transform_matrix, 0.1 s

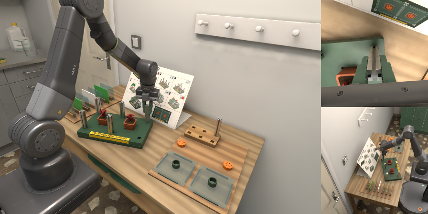R 544 -40 106, 0 0 -100, 40 -91 0, 20. Base. Camera -89 -568 600, 71 50 -50, 60 -80 4
matrix: 0.915 0.403 0.003 0.544 0.403 -0.915 0.002 -0.040 0.004 0.000 -1.000 0.106; gripper: 0.020
base: 0.000 0.000 0.000

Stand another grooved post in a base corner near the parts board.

matrix: 0.915 0.403 0.003 0.544 0.403 -0.915 0.001 -0.040 0.004 0.001 -1.000 0.101; gripper: 0.000
